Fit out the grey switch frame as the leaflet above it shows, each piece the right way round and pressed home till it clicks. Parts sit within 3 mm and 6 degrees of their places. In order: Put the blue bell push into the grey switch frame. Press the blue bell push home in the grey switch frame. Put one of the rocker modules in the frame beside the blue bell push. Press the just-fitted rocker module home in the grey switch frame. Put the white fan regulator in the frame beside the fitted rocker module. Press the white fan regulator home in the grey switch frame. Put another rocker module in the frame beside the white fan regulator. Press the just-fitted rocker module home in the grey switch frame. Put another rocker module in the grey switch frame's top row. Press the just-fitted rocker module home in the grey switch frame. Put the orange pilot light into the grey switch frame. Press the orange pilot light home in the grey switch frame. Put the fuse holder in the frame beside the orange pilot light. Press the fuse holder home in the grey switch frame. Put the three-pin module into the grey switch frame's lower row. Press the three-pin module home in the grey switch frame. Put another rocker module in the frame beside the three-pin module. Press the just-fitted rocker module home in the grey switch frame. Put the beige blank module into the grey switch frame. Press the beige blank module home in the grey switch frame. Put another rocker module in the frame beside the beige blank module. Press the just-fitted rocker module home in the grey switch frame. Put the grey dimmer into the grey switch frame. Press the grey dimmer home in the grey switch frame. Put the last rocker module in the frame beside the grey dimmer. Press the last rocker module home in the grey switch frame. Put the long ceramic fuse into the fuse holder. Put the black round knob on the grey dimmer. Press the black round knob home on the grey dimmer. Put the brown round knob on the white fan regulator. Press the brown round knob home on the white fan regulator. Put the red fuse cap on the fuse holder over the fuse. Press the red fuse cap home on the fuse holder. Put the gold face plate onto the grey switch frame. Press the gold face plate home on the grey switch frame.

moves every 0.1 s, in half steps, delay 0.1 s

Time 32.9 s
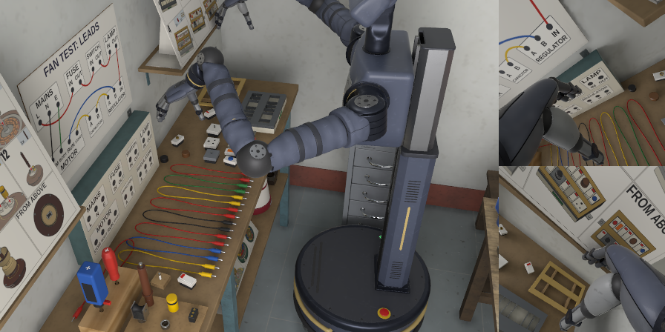C539 R478701701500600500401500517096t515488623i521606624m504606625r487607622l472604602e556696738 L441718585500600500599500484096t515512623i521394624m504394625r487393622l472396602e494706515

hold
R506504495 L507500490
R514510488 L516500477
R524520478500502500500 L532500456
R533530465 L546500437
R538540454500504500500 L555498424
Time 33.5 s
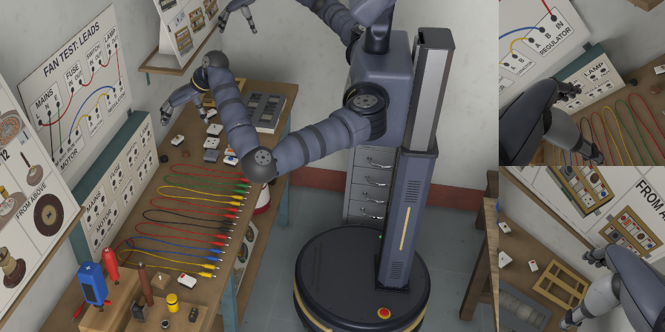C539 R482705697500600500402500518096t515488623i521606624m504606625r487607622l472604602e558697739 L446718578500600500599500484096t515512623i521394624m504394625r487393622l472396602e497707510

R540548448500504500500 L562498417
R537554443500504500500 L564500415
R530558441 L562500414
R523558440498502499500 L562500414
R519560440498504499500 L562500414
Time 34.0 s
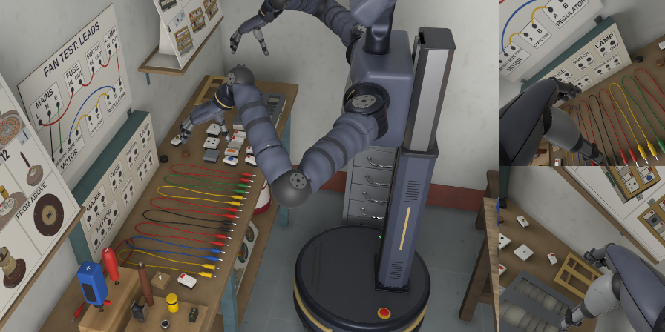C539 R491719682499600500402499521096t515488623i521606624m504606625r487607622l472604602e559701739 L462718555499600500599501484096t515512623i521394624m504394625r487393622l472396602e515708488

R514562439501504498500 L562500414
R510562438500504500500 L562500414
R505558442 L560500417
R502552450500502500500 L556498422
R499540460 L547498435e618458484
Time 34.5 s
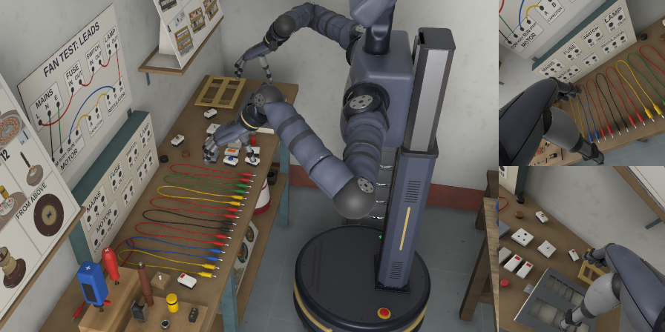C539 R494736665500600500403500524096t515488623i521606624m504606625r487607622l472604602e548707734 L479718531500600500599500483096t515512623i521394624m504394625r487393622l472396602e549700471

R498530472500502500500 L534500456e582474495
R496518485 L519500474e546492498
Le516500499
R500500500
hold
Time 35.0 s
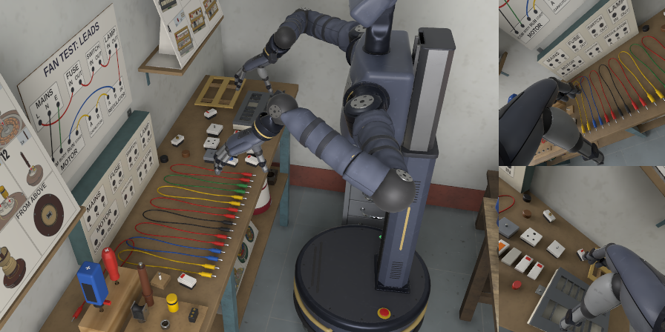C539 R494741660500600500403500525096t515488623i521606624m504606625r487607622l472604602e542711730 L486718523500600500599500483096t515512623i521394624m504394625r487393622l472396602e569694468

hold
Rm500498500
R500500500i498500500m500481499r500489501l500498501
Ri496500500m500456485r500458494l502476507
Ri495500500m502445462r502437467l506446496
Rm502458456r503449447l507439468
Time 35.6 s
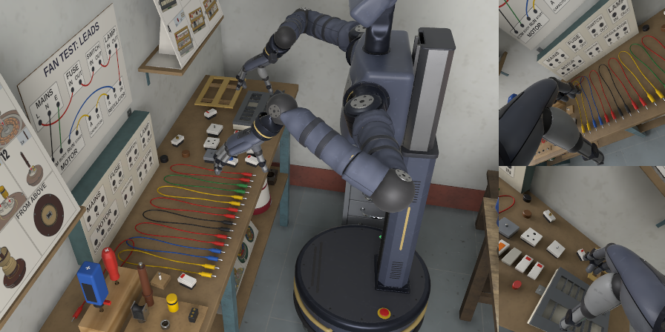C539 R494741660500600500403500525086t515488623i518605624m504573618r487578620l473590608e542711730 L486718523500600500599500484096t515512623i521394624m504394625r487393622l472396602e568694468

Ri498500500m502482469r502476456l504462454
Rr501496479l502489463
Rm500499494l500500484
Rm500500495r500501495l501500494
Rr500501496 Lt507496501i500497499m500499500
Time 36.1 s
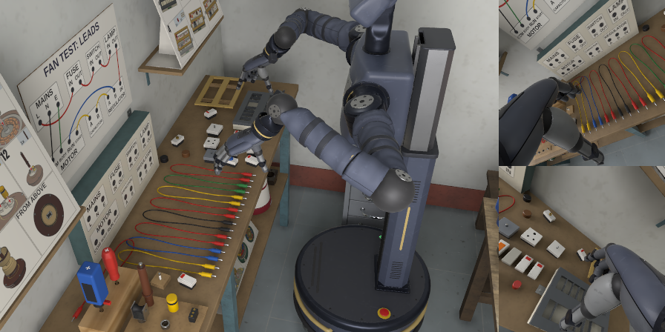C539 R494741660500600500403500525072t515488623i516605624m506543577r490539570l479539561e542711730 L486718523500600500599500484096t515512623i521394624m504394625r487393622l472396602e568694468

Rr500500498 Lt537473501i501491496m500491499r500496499
Rr500500499 Lt558443487i503475486m500478495r498487495l497496497
Lt550418467i505470479m500461483r496472485l494491493
Lt510412453i505470475m500464479r496469480l490484486
Lt486438464i503484485r497479484l491484485
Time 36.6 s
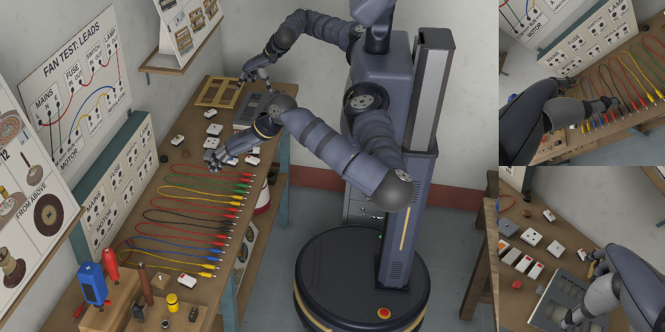C539 R494741660500600500403500525072t515488623i516605624m506544574r490540566l479539559e542711730 L486718523500600500599500484074t574460612i524373613m504370620r486379616l470394601e568694468

Lt480468481i501495495m500492492l494492492
Lt489490495i500501501l497497497
Lt497498499i499520512m501511508r500504504l499500500
Lt502502502i497542511m501536517r502523513l501509505
Lt503504502i497552502m501553510r503545512l505529510
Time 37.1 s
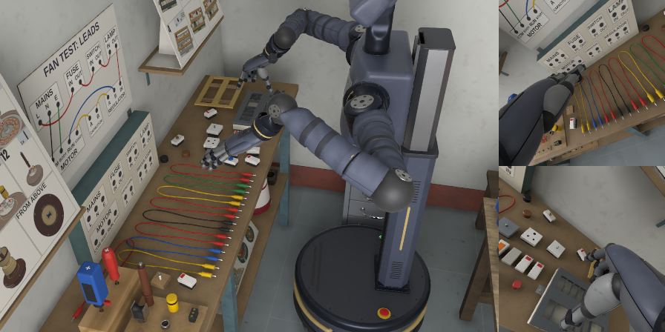C539 R494741660500600500403500525072t515488623i516605624m506544574r490540566l479539559e542711730 L486718523500600500599500484021t560399576i526371610m504355609r483361603l461381590e568694468

Lt502503503i498538492m500550498r503549503l506543503
Lt502502502m500531494r502537494l505536496
Lt502502501i500506496
Lt502502501m500506498r500508497
Lr500504498l501503497
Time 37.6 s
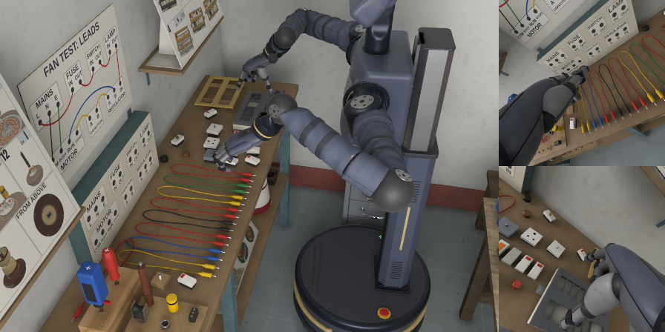C539 R494741660500600500403500525072t515488623i516605624m506544574r490540566l479539559e542711730 L486718523500600500599500484000t563403579i523419605m505413613r487418608l468428594e568694468

hold
R502502494497500498500
R504508488494500495500e498496499
R507512480489498495500e502496504
R512514474483498493500e503500502
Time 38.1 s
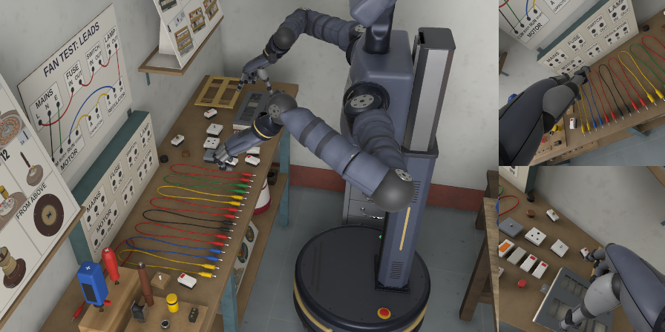C539 R494742658502600496403503525072t515488623i516606624m506544574r490540566l479539559e541710730 L486718523500600500599500484000t564404580i523420605m505416611r487422606l469431591e568694468

R516518464478500489500e500504500
R519520457472500487500e503504500
R525522449467500484500e504504501
R531522443464502479500e503504500
R536518437459506475500e503504502
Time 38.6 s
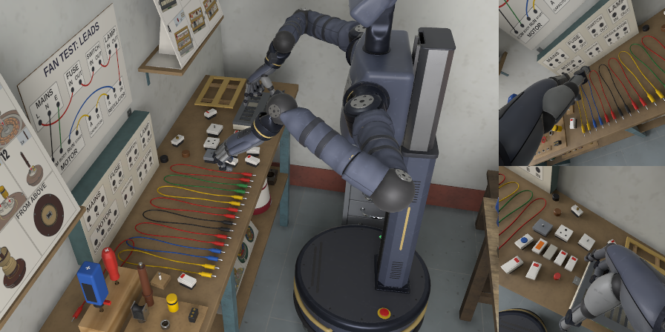C539 R500748645514595471405521522072t515488623i515606624m506544574r490540566l479539559e542711730 L486718523500600500599500484000t564404580i523420605m505416611r487422606l469431591e568694468

R541514433455510470500e505508504
R543506430453512466500e503506502
R545498427449516461500e503506502
R547490428447520454500e504510501
R544480428444524447500e506510505
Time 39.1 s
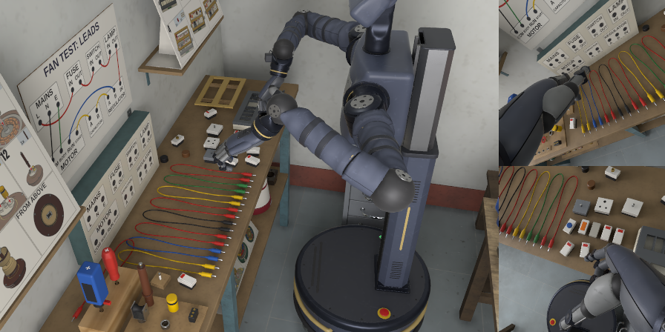C539 R513749624534564431420558515072t515488623i515606624m506544574r490540566l479539559e542713730 L486718523500600500599500484000t564404580i523420605m505416611r487422606l469431591e568694468

R538468431443530442500e506512505
R529460439442534436500e509512504
R516454447443538429500e508508503
R500450456443542425500e508512503
R482452467445544419500e506512502
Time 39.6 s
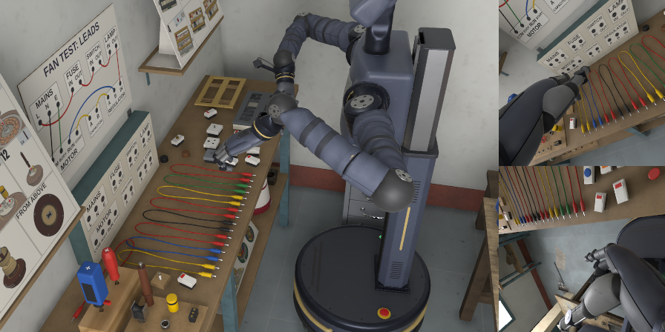C539 R520736605525497403470595490072t515488623i515606624m506544574r490540566l479539559e543715730 L486718523500600500599500484000t564404580i523420605m505416611r487422606l469431591e568694468

R467458481446548414500e507512500
R450466494448552411500e508510503
R438482507449552409500e507514500
R425500522451554408500
R420518536453558407500
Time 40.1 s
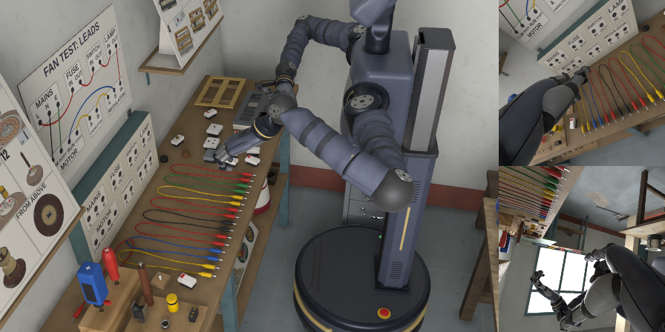C539 R505726604455457421531575442072t515488623i515606624m506544574r490540566l479539559e545718730 L486718523500600500599500484000t564404580i523420605m505416611r487422606l469431591e568694468

R420536546452560409500e501508498
R423550555454562410500
R430560560453564412500e495510494
R437566560450566415500e487510491
R446564557448566418500e481508486
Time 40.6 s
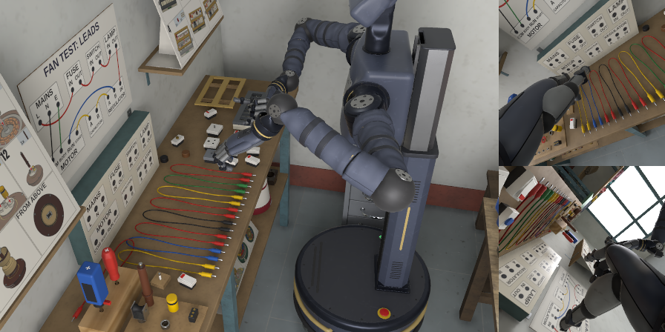C539 R481740621402501480520509403072t515488623i515606624m506544574r490540566l479539559e545721730 L486718523500600500599500484000t564404580i523420605m505416611r487422606l469431591e568694468

R455558552447566423500e474504481
R465548539445568429500e463502473
R476536527445568436500e457500467
R484524516447564444500e457496464
R492512504451562452500e455494463
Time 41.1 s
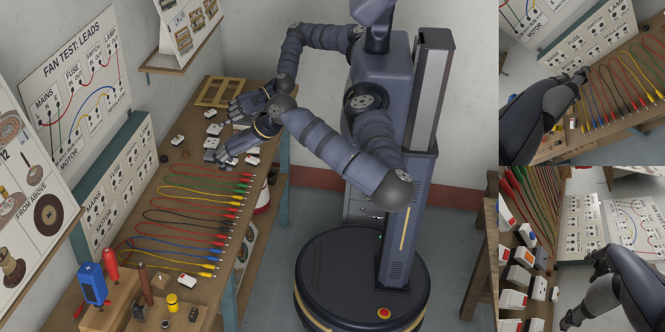C539 R472757634428566519450468420072t515488623i515606624m506544574r490540566l479539559e537722724 L486718523500600500599500484000t564404580i523420605m505416611r487422606l469431591e568694468

R498504496456558456500e456492461
R504498491459554461500e459490461
R511494488465552467500e461486462
R517492487469548471500e467490464
R518490486475544472500e468488462
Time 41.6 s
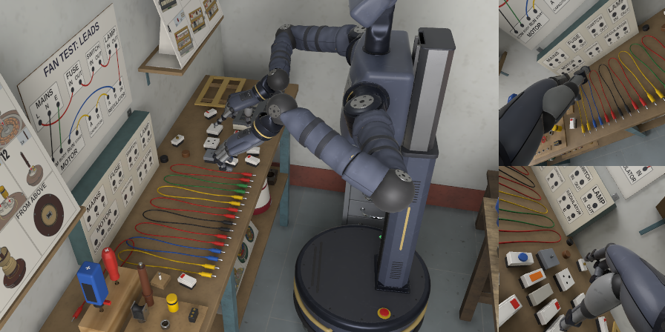C539 R474759633465593515410471468072t515488623i515606624m506544574r490540566l479539559e526720714 L486718523500600500599500484000t564404580i523420605m505416611r487422606l469431591e568694468

R519492487480540476500e471490465
R520490490484536478500e477490471
R520488492487532481500e481494472
R520490492491528486500e483492476
R517492493494524488500e484488478
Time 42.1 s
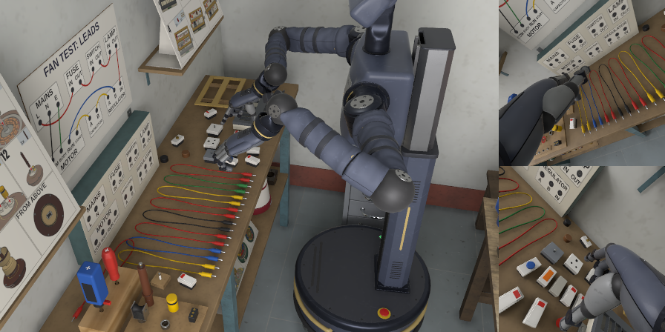C539 R481756629492600503401492511072t515488623i515606624m506544574r490540566l479539559e519718706 L486718523500600500599500484000t564404580i523420605m505416611r487422606l469431591e568694468

R514492495495518489500
R511492495496514492500
R508494499498510496500
R504498501500504497500
hold
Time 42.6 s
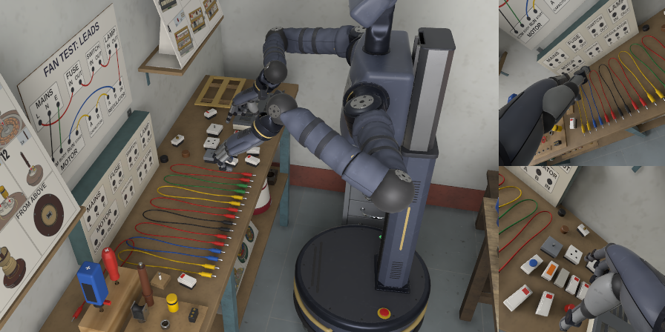C539 R485755627500600500403500525072t515488623i515606624m506544574r490540566l479539559e517716702 L486718523500600500599500484000t564404580i523420605m505416611r487422606l469431591e568694468

R500500500
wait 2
R492498487500504500500t500508501i500492501e489480485
R481496472500510500500t500512501i500489501e476460465
R468498452500514500500t500512501i500488501e468456442
R459504441500518500500t500513500i500487500e465452425
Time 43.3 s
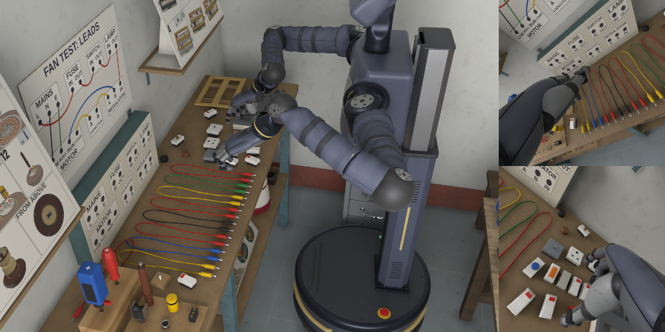C539 R483754625500600500404500529061t515495624i516598625m506544574r490540566l479539559e514712698 L486718523500600500599500484000t564404580i523420605m505416611r487422606l469431591e568694468

R459522441502520501500i500493500e470470422
R463544449500518500500t500512500i500488500m500500499r500500499e480506429
R475564467500512500500t500503500i500496500m501500500r500501500e490526453
R487574483499506502500t500512500i500488500m500500499r500500499
R494560491499502502500t499500500i500501500m500500501r500500501
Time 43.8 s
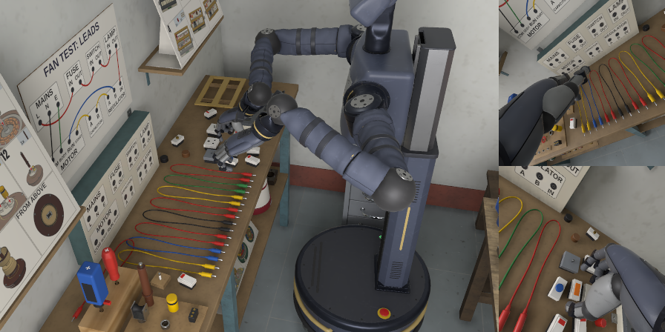C539 R473763610501600501410500544037t515511624i516582625m506544574r490540566l479539559e507709679 L486719523500600500599500484000t564404580i523420605m505416611r487422606l469431591e568694468

R500542497t500499500
R500522500
hold
hold
hold
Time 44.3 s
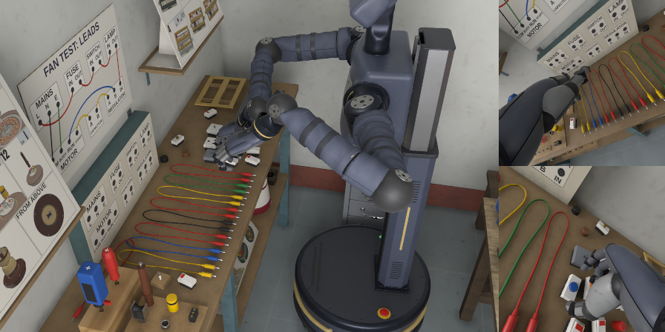C539 R472773609500600500411500545037t515511624i516583625m506544575r490540567l479539559e507715677 L486718523500600500599500484000t564404580i523420605m505416611r487422606l469431591e568694468

R502510501500504500500
R503520502
R502522501
R499520502t500504500i500496500
R500516500t500512500i500488500
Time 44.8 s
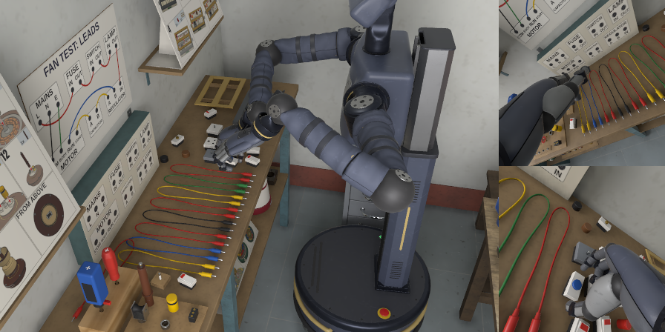C539 R472777610500600500411500546037t515511624i516583625m506544575r490540567l479539559e508717677 L486718523500600500599500484000t564404580i523420605m505416611r487422606l469431591e568694468

R502510501
Rt500501500i500498500r500500499
R499502502t500504499i500495499m500500498r500500498l500501499
Rt501509498i501490498m500500497r500500497l500500498
Rt501512498i501489498m500500497r500500497l501500497
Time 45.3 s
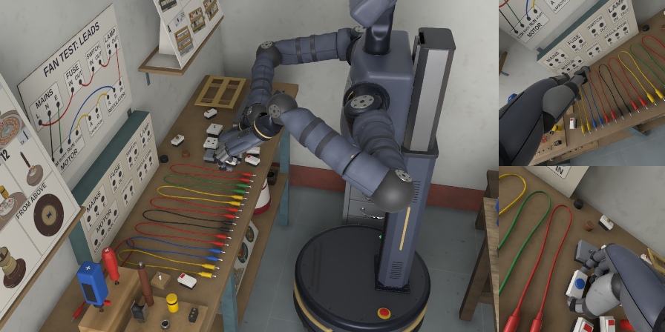C539 R472779610500600500411500546026t515518624i515574625m506544574r490540565l479539559e508718677 L486718523500600500599500484000t564404580i523420605m505416611r487422606l469431591e568694468

Rt501514498i501488498m500500497r500500497l501500497
R502498501m500500497r500500497
R502484501i501488498m500500497r500500497l500500498
R501466506t500512498i501487498m500500497r500500497l500500498e497476508
R505452524e500466527
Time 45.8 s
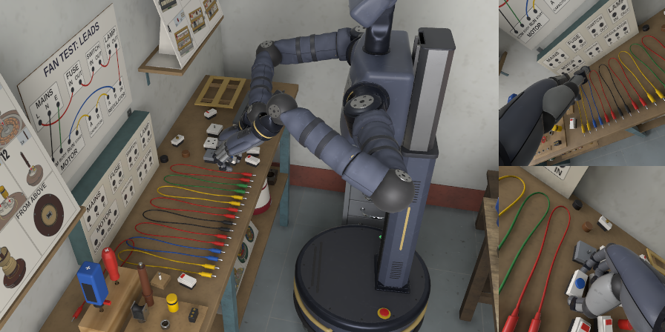C539 R472778610500600500411500546025t515519624i515574625m506544569r490540561l479539555e508718677 L486718523500600500599500484000t564404580i523420605m505416611r487422606l469431591e568694468

R512446545503498500500m500500497r500501497l500501498
R517460572504494501500
R523480591504494501500m500500497l500501498
R525492599506494499500m500500497r499501498e535480592
R525498599506494499500e542478589
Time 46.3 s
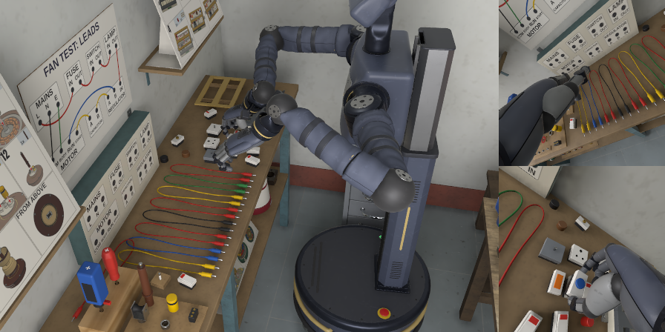C539 R477767628499600503410498543025t515519624i515574625m506544565r490541558l479540552e511710693 L486718523500600500599500484000t564404580i523420605m505416611r487422606l469431591e568694468

R524500596506492499500
R523500598507492500500m500501499r500502499l500501499
R525502599507494500500
R525500599506494499500e573484580
R525500599506494499500e581484576
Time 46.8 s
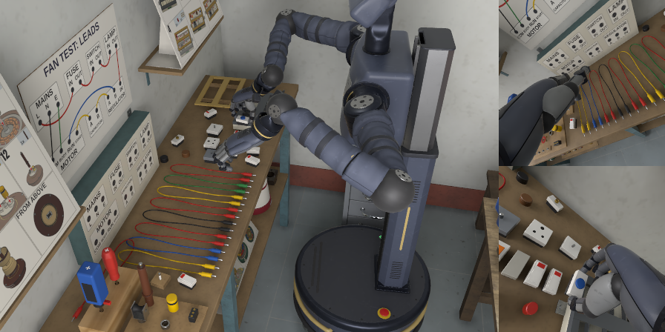C539 R483767653498600508407495537025t515519624i515574625m506545562r490543556l478541551e527707717 L486718523500600500599500484000t564404580i523420605m505416611r487422606l469431591e568694468

R523498598506494502500e589486572
R526500598506494502500e596492565
R525500599506494499500e604490560
R525500599506494499500e609492551
R524500596506494502500e610494542
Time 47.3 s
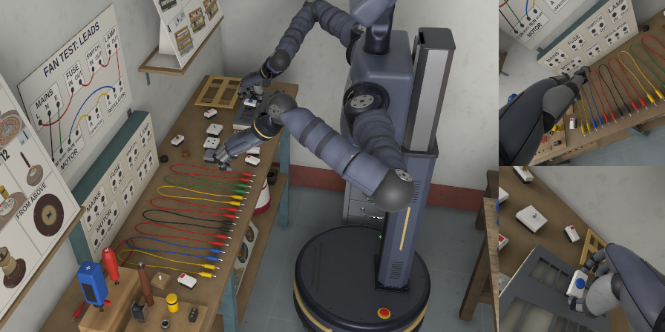C539 R490767681498599514405494531025t515519624i515574625m506545562r490543556l478542550e553703737 L486718523500600500599500484000t564404580i523420605m505416611r487422606l469431591e568694468

R523502591506494502500
R519504583504494501500
R516506563503496500500
R511508543503498500500
R503504520
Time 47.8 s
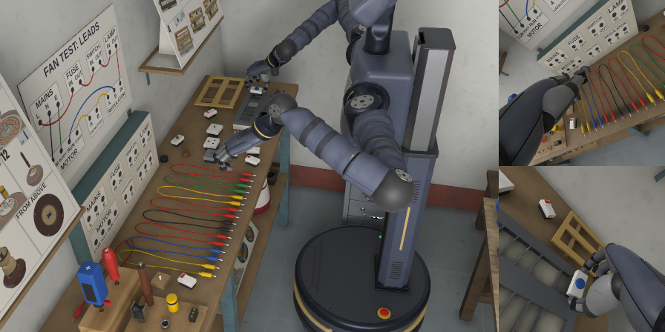C539 R496768705496598518404492525025t515519624i515574625m506545562r490543556l478542550e579703744 L486718523500600500599500484000t564404580i523420605m505416611r487422606l469431591e568694468

hold
R500500500
R500500500
hold
R498502499499496502500
R498506499
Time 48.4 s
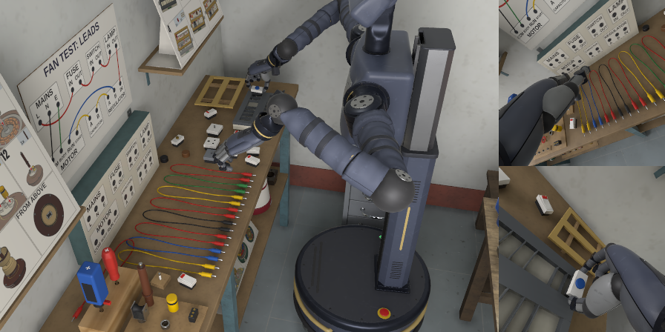C539 R496769707496598519404492525025t515519624i515574625m506545562r490543556l478542550e582703744 L486718523500600500599500484000t564404580i523420605m505416611r487422606l469431591e568694468

R499508502500498500500
R498508499
R502504497
R502502497
R502500497497500500500
